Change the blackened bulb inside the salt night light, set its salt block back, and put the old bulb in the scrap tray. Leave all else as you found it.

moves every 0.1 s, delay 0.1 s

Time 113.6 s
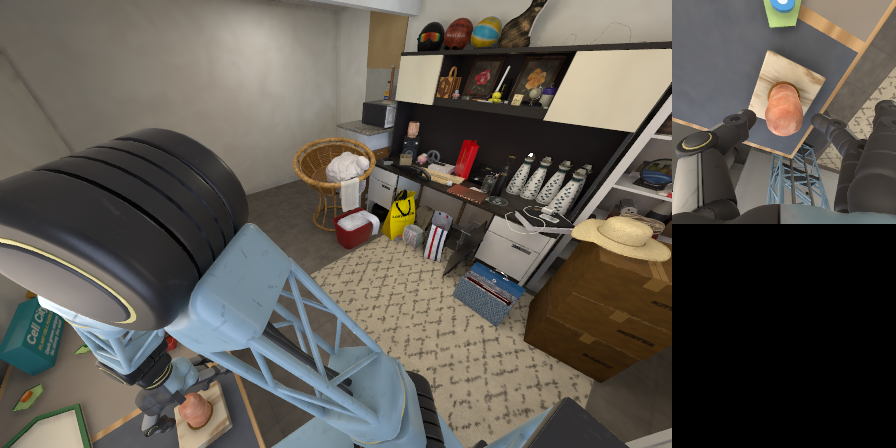C536 R398687304500600500553500585076t500450676i530620661m500549678r470617663e465526284

R516455497r500505496
R526463495i500504497
R532474494r500503497
R531484494i500502498
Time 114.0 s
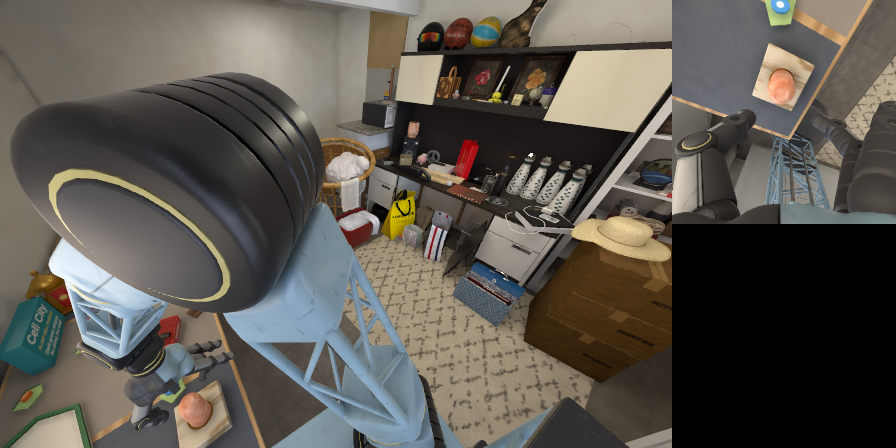C536 R405669302499600500553500585076t500449676i530622659m500549678r470622659e483517282

R526489495i500501499
R519492497
R513494498
R507497499
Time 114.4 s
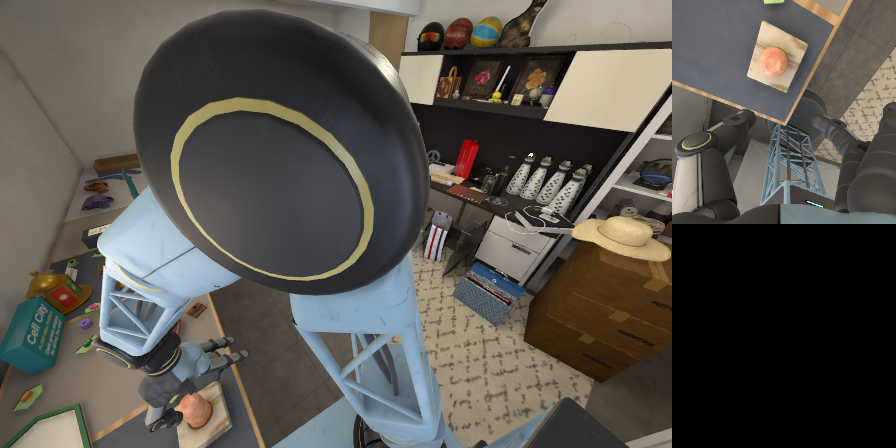C536 R416663300499600500553500585076t500449676i530625657m500549678r470622659e496513281

hold
hold
hold
hold
